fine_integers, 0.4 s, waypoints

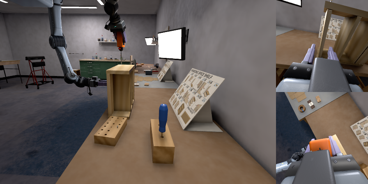R 480 192 1306, 26 50 -83, 90 -45 1, 46. L 368 204 998, 99 -14 -1, -14 -99 0, 45. Base. Camera 519 -817 1227, 8 96 -28, 100 -8 2
48022,19215,130559,-23305,-14487,-7258,4596,36788,20428,99795,21569,-1531,21432,4507,0,0,0

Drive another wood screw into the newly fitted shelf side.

48012,19212,129661,-23316,-14361,-7386,3603,36709,20400,99769,21574,-1530,21427,4507,17,-6,-2
